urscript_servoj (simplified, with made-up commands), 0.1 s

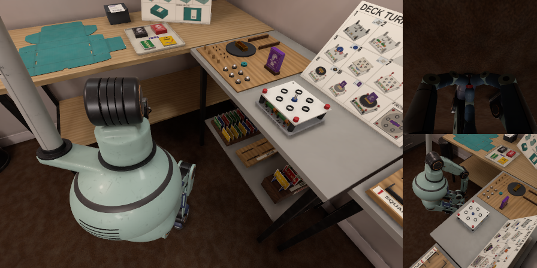R joints -24 118 55 155 -11 -33, 149 135 98, -22 -9 -97, -13 -98 12, 10, tips 0 -11 133, 9 4 133, -16 9 132. Torso joints 109. Base. Camera -350 -283 1278, 63 13 -77, 22 -98 2
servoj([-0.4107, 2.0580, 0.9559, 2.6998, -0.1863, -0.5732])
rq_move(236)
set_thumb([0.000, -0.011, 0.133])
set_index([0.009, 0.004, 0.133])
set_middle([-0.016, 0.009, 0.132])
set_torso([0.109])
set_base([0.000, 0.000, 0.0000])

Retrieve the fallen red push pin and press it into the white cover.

servoj([-0.4124, 2.0394, 0.9770, 2.6944, -0.1843, -0.5660])
rq_move(255)
set_thumb([0.000, -0.009, 0.131])
set_index([0.006, 0.003, 0.131])
set_middle([-0.012, 0.007, 0.130])
set_base([0.000, 0.000, 0.0001])
